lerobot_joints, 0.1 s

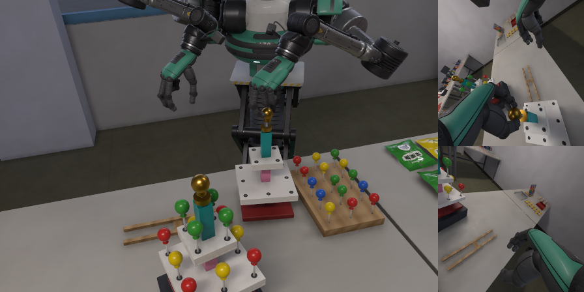R joints 131 44 -118 112 77 -87 111, 506 -189 323, 6 6 -100, 70 -71 0, 45, tips 15 17 125, 23 77 125, 7 77 125, -10 41 66, -22 39 59. L joints 79 32 -55 96 72 -83 7, 527 42 325, 0 5 -100, -66 75 4, 22, tips 15 -25 124, 24 -61 126, 6 -63 125, -10 -42 56, -22 -42 51. Torso joints 292. Base. Camera 1322 111 754, -80 -20 -56, -21 98 -6
{"right_j1.pos": 131.5, "right_j2.pos": 43.7, "right_j3.pos": -118.0, "right_j4.pos": 112.1, "right_j5.pos": 77.1, "right_j6.pos": -87.4, "right_j7.pos": 111.2, "right_grip.pos": 47, "right_thumb_x.pos": 14.9, "right_thumb_y.pos": 16.9, "right_thumb_z.pos": 124.5, "right_index_x.pos": 23.3, "right_index_y.pos": 76.8, "right_index_z.pos": 125.4, "right_middle_x.pos": 6.7, "right_middle_y.pos": 77.3, "right_middle_z.pos": 125.0, "right_ring_x.pos": -10.1, "right_ring_y.pos": 40.6, "right_ring_z.pos": 65.6, "right_little_x.pos": -21.7, "right_little_y.pos": 39.3, "right_little_z.pos": 59.4, "left_j1.pos": 79.0, "left_j2.pos": 31.7, "left_j3.pos": -55.4, "left_j4.pos": 96.2, "left_j5.pos": 71.6, "left_j6.pos": -83.1, "left_j7.pos": 7.4, "left_grip.pos": 23, "left_thumb_x.pos": 15.3, "left_thumb_y.pos": -25.1, "left_thumb_z.pos": 124.2, "left_index_x.pos": 24.3, "left_index_y.pos": -61.2, "left_index_z.pos": 125.8, "left_middle_x.pos": 6.3, "left_middle_y.pos": -62.8, "left_middle_z.pos": 124.7, "left_ring_x.pos": -10.5, "left_ring_y.pos": -42.5, "left_ring_z.pos": 55.9, "left_little_x.pos": -22.1, "left_little_y.pos": -42.0, "left_little_z.pos": 51.1, "t1.pos": 291.9, "forward.pos": 0.0, "left.pos": 0.0, "turn_left.pos": 0.0}

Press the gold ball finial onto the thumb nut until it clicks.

{"right_j1.pos": 131.5, "right_j2.pos": 43.7, "right_j3.pos": -118.0, "right_j4.pos": 112.2, "right_j5.pos": 77.2, "right_j6.pos": -87.5, "right_j7.pos": 111.2, "right_grip.pos": 47, "right_thumb_x.pos": 14.8, "right_thumb_y.pos": 16.7, "right_thumb_z.pos": 124.5, "right_index_x.pos": 23.6, "right_index_y.pos": 76.4, "right_index_z.pos": 125.6, "right_middle_x.pos": 6.7, "right_middle_y.pos": 77.3, "right_middle_z.pos": 124.9, "right_ring_x.pos": -10.2, "right_ring_y.pos": 40.5, "right_ring_z.pos": 65.4, "right_little_x.pos": -21.2, "right_little_y.pos": 39.3, "right_little_z.pos": 59.1, "left_j1.pos": 79.7, "left_j2.pos": 31.4, "left_j3.pos": -55.1, "left_j4.pos": 96.0, "left_j5.pos": 72.0, "left_j6.pos": -83.9, "left_j7.pos": 7.5, "left_grip.pos": 7, "left_thumb_x.pos": 16.9, "left_thumb_y.pos": -40.7, "left_thumb_z.pos": 120.3, "left_index_x.pos": 22.8, "left_index_y.pos": -54.4, "left_index_z.pos": 123.7, "left_middle_x.pos": 6.0, "left_middle_y.pos": -56.1, "left_middle_z.pos": 122.3, "left_ring_x.pos": -10.7, "left_ring_y.pos": -42.7, "left_ring_z.pos": 55.6, "left_little_x.pos": -21.7, "left_little_y.pos": -41.9, "left_little_z.pos": 51.1, "t1.pos": 291.8, "forward.pos": 0.0, "left.pos": -0.1, "turn_left.pos": 0.0}
